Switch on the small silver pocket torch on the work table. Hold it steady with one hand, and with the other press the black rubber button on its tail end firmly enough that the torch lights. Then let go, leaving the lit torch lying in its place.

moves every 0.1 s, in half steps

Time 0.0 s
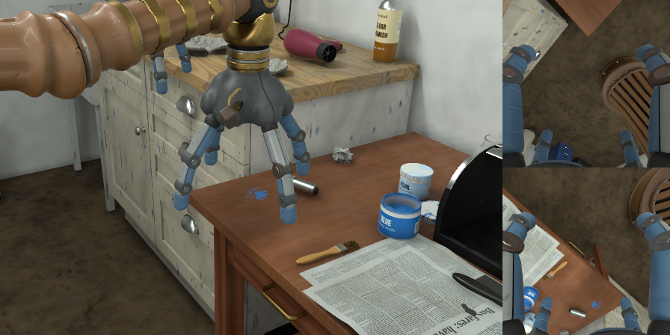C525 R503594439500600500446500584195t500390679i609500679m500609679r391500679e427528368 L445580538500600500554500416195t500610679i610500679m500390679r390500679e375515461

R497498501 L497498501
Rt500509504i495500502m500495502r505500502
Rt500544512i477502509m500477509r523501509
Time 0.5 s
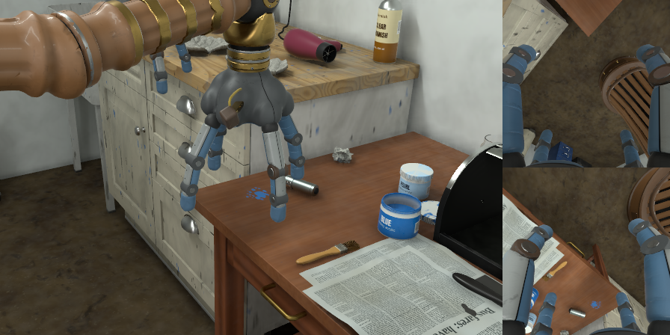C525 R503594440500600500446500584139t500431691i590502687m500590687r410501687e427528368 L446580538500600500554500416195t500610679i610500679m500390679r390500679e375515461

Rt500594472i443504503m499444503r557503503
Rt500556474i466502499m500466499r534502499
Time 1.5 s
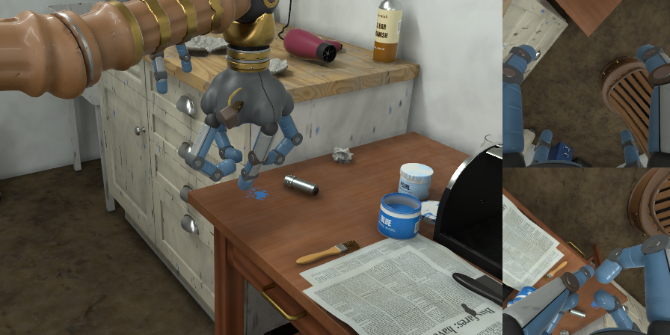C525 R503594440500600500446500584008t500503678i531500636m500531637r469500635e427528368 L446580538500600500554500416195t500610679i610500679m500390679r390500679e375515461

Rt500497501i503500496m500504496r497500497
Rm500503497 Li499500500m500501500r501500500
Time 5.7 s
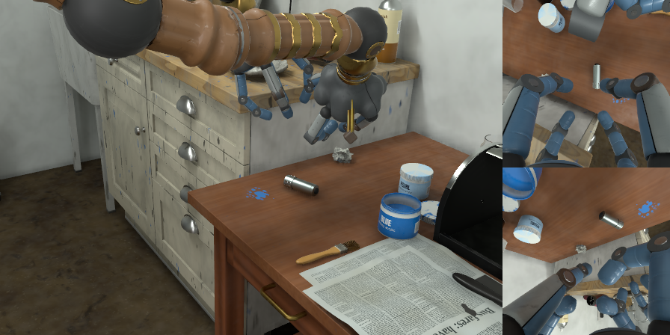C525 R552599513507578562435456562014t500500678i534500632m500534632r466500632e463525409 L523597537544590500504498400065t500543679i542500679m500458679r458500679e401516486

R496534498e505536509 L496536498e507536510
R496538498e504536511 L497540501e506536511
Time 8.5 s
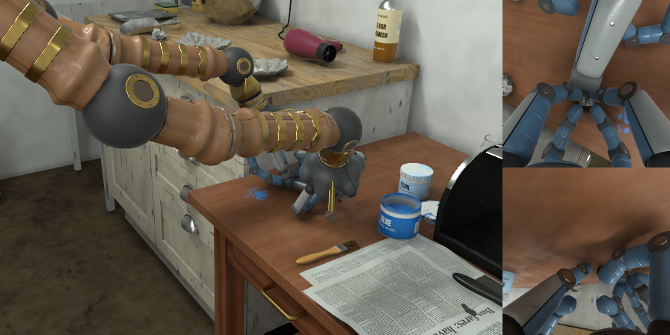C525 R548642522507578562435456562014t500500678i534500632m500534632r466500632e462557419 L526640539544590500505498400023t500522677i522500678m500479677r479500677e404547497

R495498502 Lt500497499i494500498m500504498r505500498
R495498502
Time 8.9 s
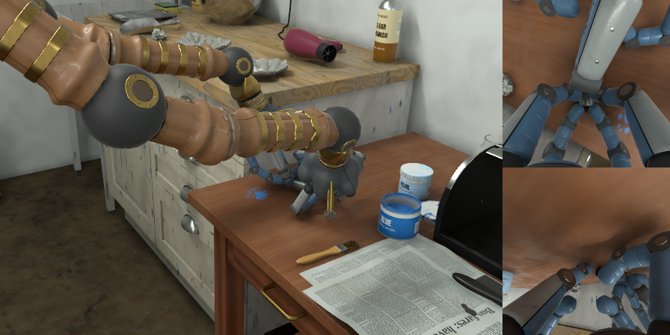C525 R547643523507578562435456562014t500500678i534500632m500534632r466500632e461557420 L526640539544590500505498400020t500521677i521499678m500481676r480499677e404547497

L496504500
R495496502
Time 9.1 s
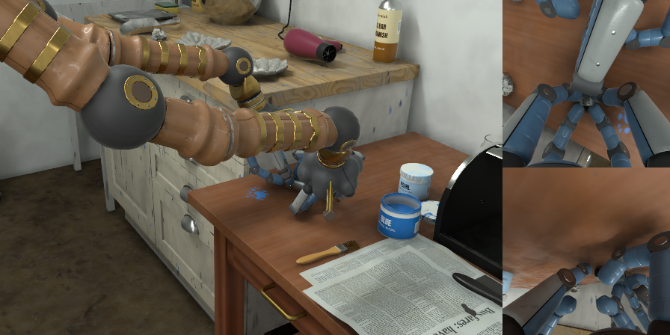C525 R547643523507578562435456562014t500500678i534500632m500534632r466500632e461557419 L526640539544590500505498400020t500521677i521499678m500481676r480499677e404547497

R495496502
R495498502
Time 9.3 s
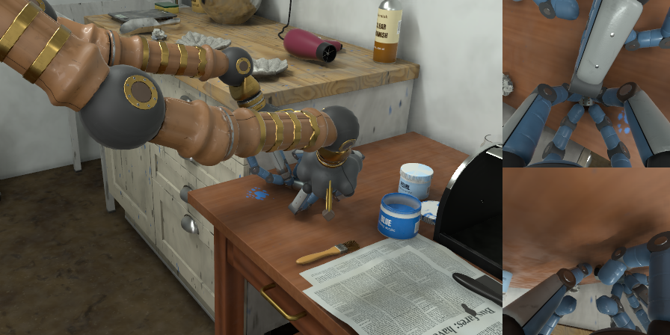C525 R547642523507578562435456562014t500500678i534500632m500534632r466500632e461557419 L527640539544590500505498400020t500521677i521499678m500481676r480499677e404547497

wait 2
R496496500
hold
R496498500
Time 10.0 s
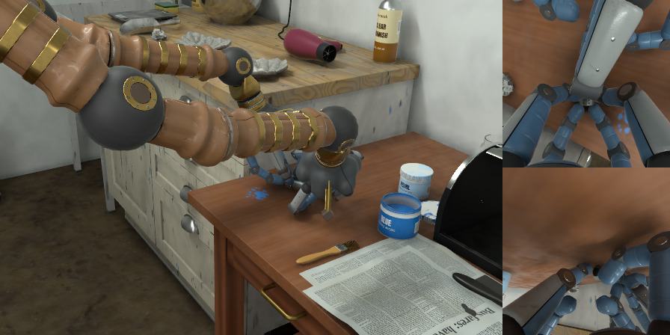C525 R546642523507578562435456562014t500500678i534500632m500534632r466500632e461558419 L527640539544590500505498400020t500521677i521499678m500481676r480499677e404547497

R483498510
R485498509
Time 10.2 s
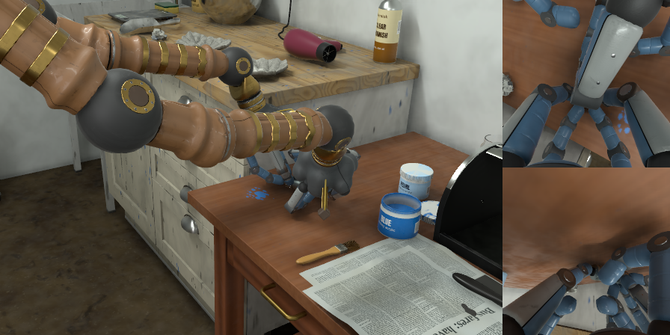C525 R545643524507578562435456563014t500500679i534500632m500534632r466500632e460559419 L526640539544590500505498400020t500521677i521499678m500481676r480499677e404547497

R488496508
R490498507
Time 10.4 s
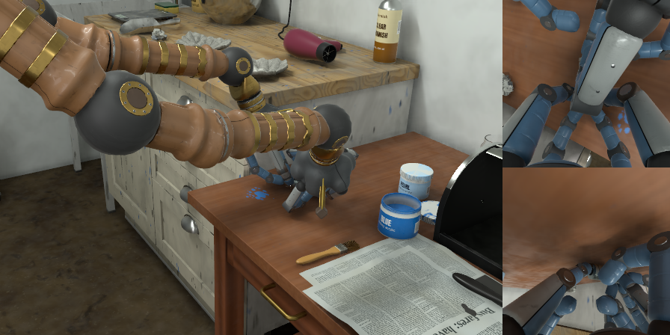C525 R544642525507578562435456563016t500499679i534500632m500534632r466500632e460559419 L526640539544590500505498400020t500521677i521499678m500481676r480499677e404547497

R491498505
R494498504
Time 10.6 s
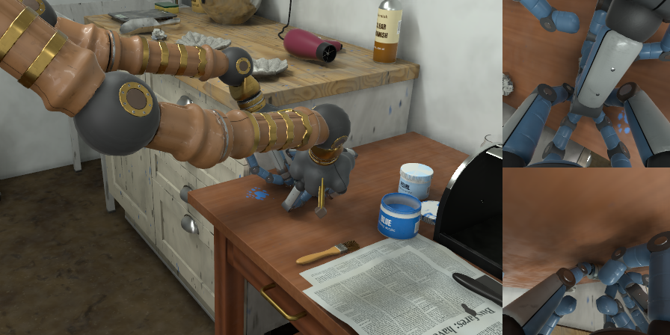C525 R544642525507578562435456563016t500498680i534500632m500534632r466500632e459559419 L526640539544590500505498400020t500521677i521498678m500481676r480499677e404547497

R498500499
R505498493t500503499
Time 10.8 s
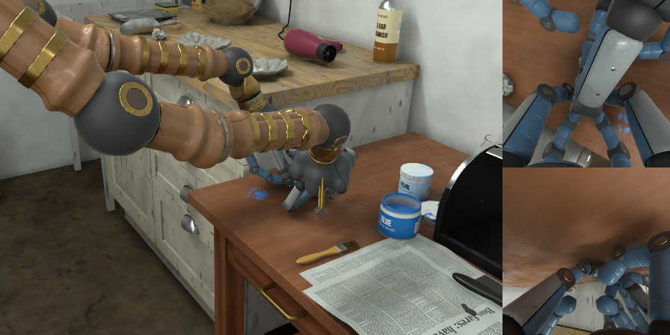C525 R544642525507578562435456563016t500498679i534500632m500534632r466500632e460559419 L526640539544590500505498400020t500521677i521499678m500481676r480499677e404547497

R512498488
R515498487t500503499
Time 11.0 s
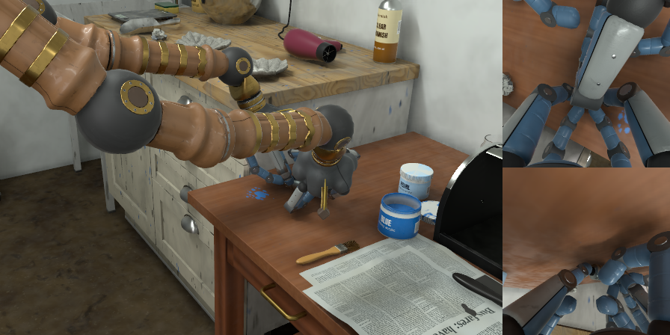C525 R545643524507578562435456562014t500500679i534500632m500534632r466500632e460559419 L526640539544590500505498400020t500521677i521499678m500481676r480499677e404547497

R510496491t500500499
Rt500499500
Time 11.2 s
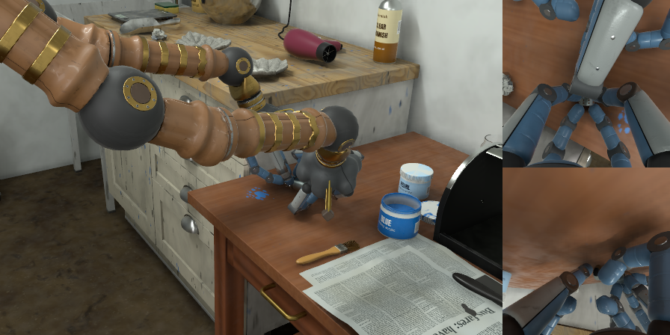C525 R547642523507578562435456562013t500502678i534500632m500534632r466500632e461558420 L526640539544590500505498400020t500521677i521499678m500481676r480499677e404547497

hold
hold
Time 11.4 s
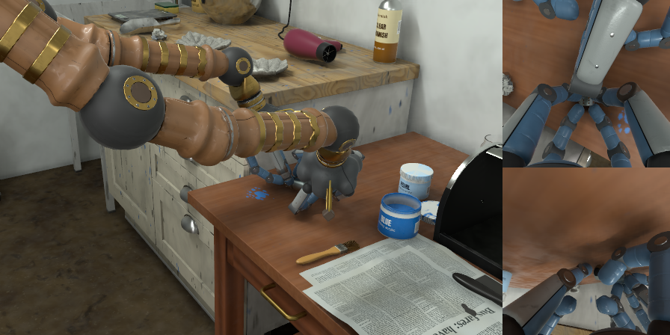C525 R547642523507578562435456562014t500500679i534500632m500534632r466500632e461558420 L526640539544590500505498400020t500521677i521499678m500481676r480499677e404547497

R499492497 L496502500t500500499i498501498m500499500r500501499
R502486496 L496500500t500509501i507501500m500490502r491501501
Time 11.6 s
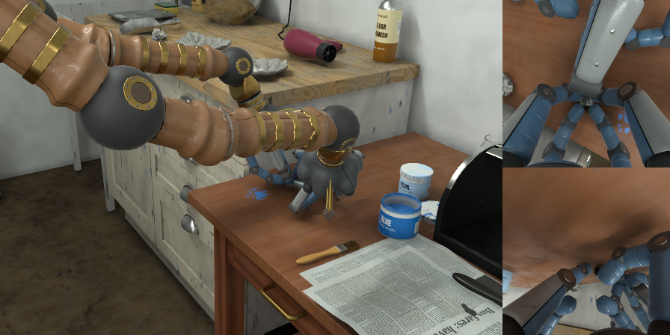C525 R547642523507578562435456562015t500500679i534500632m500534632r466500632e461558419 L526640539544590500505498400020t500521677i521499678m500481676r480500677e404547497

R502484495 L496496500t500513501i518501501m500480503r481500502
R501482494 L496490500t500520502i521501502m500478503r478500503
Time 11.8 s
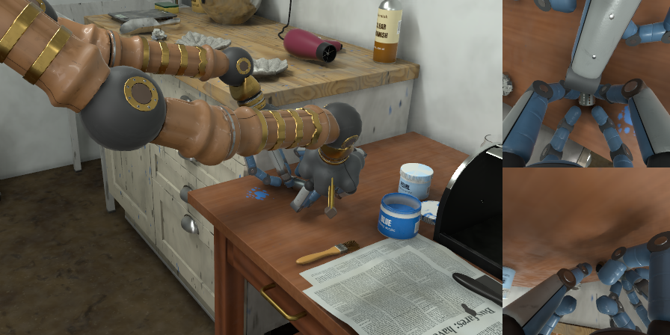C525 R548640522507579562435456563015t500500679i534500632m500534632r466500632e461558419 L526640539544590500505498400042t500531678i531499678m500469678r469500678e404547497

R500478496 L496480500
R496472498e511490494 L494472499
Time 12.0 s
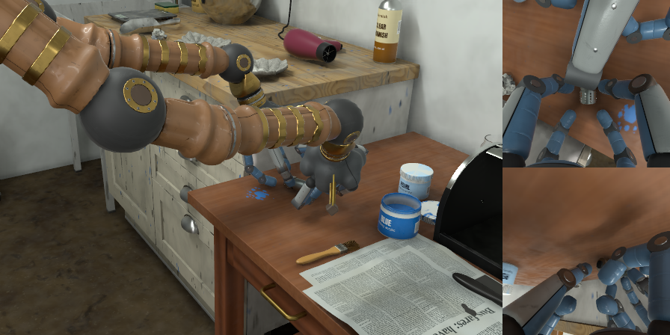C525 R548638522507578562435456563015t500500679i534500632m500534632r466500632e461558417 L526637539544590500505498400062t500541679i541500679m500459679r459500679e404547495

R495460496 L494458499r497500500
R497448492 L494444499
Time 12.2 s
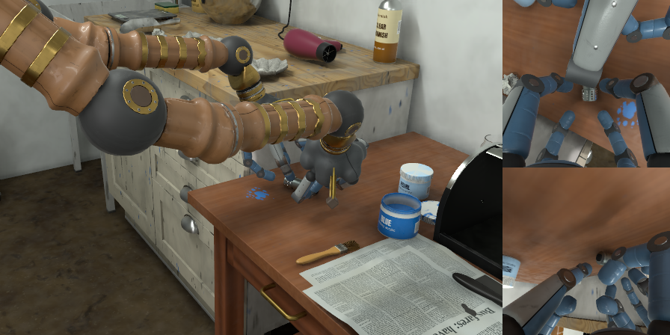C525 R548633521507578562435457563015t500500679i534500632m500534632r466500632e462557414 L526632539544590500505498400065t500542679i542500679m500458679r457500679e403547493

R497432492 L491426500e507482475
R495422491 L489416500e508478471
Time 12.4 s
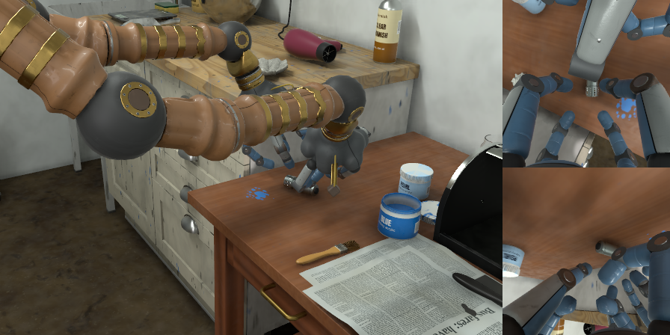C525 R548626520507578562435457563015t500500679i534500632m500534632r466500632e462557411 L525624539544590500505498400065t500542679i542500679m500458679r457500679e403546489

R497416492 L491410500e510476478
R497418492 L491412500e512474483
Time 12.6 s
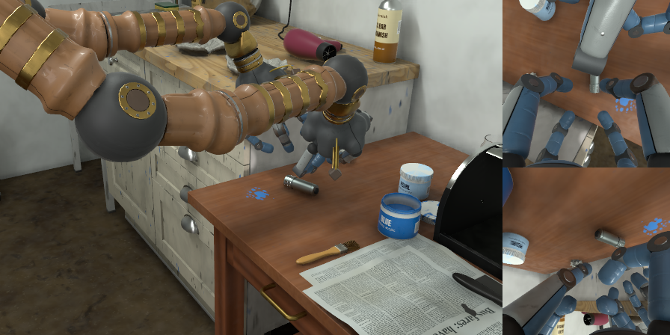C525 R548617519507578562435457563015t500500679i534500632m500534632r466500632e463556408 L524614539544590500505498400065t500542679i543500679m500458679r457500679e403544485

R497430492 L493424501
R496446494 L495440502
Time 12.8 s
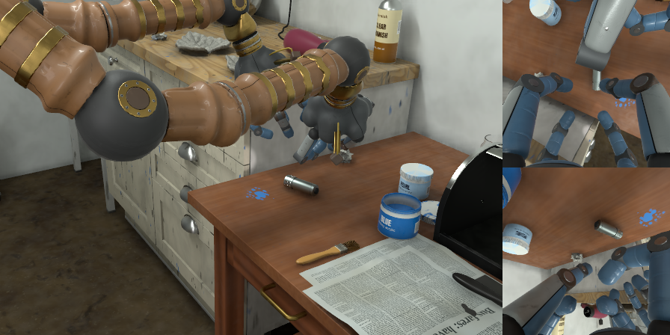C525 R548611518507579561435457563015t500500679i534500632m500534632r466500632e464555405 L524608539544590500505498400065t500542679i543500679m500458679r457500679e404542482

R497462497 L495460502
R498474499 L496472500
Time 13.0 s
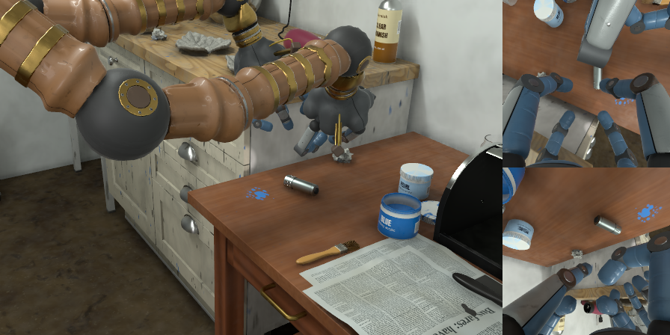C525 R548606518507579562435457563015t500500679i534500632m500534632r466500632e465554404 L523603539544590500505498400065t500542679i543500679m500458679r457500679e404541482

R498486499
L497494501
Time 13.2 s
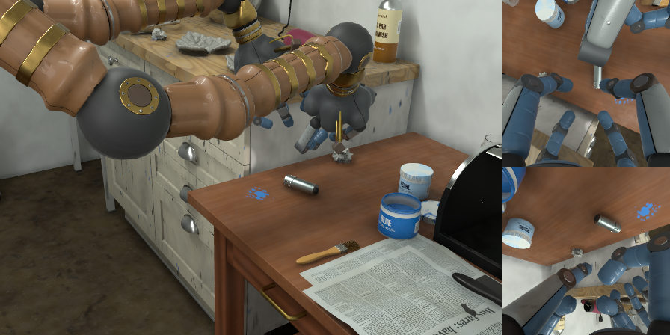C525 R548605518507579562435457563015t500500679i534500632m500534632r466500632e465554404 L524602539544590500505498400065t500542679i543500679m500458679r457500679e405540481

hold
hold
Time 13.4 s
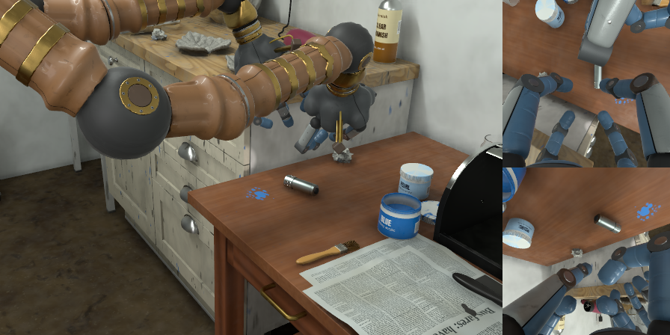C525 R548605518507578562435456563015t500500679i534500632m500534632r466500632e465554404 L524602539544590500505498400065t500542679i543500679m500458679r457500679e405540481

hold
hold
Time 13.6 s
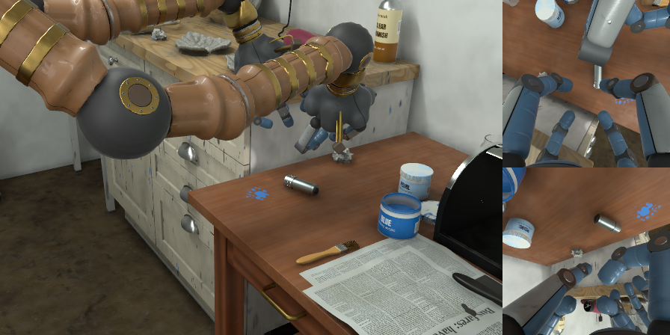C525 R548605518507578562435456563015t500500679i534500632m500534632r466500632e465554404 L524602539544590500505498400065t500542679i543500679m500458679r457500679e405540481

hold
hold
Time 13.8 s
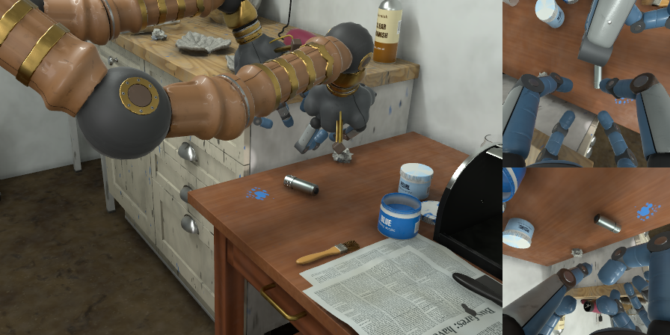C525 R548605518507578562435456562015t500500679i534500632m500534632r466500632e465554404 L524602539544590500505498400065t500542679i543500679m500458679r457500679e405540481

hold
hold
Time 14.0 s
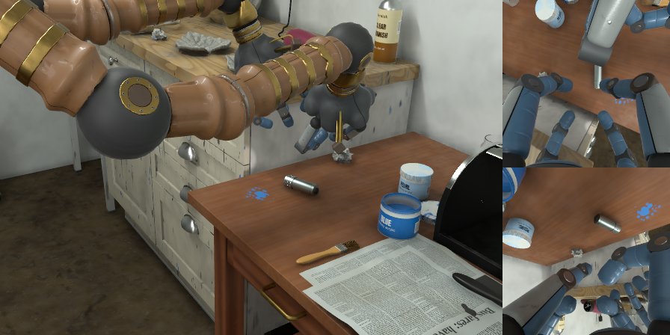C525 R548605518507578562435456562015t500500679i534500632m500534632r466500632e465554404 L524602539544590500505498400065t500542679i543500679m500458679r457500679e405540481

done
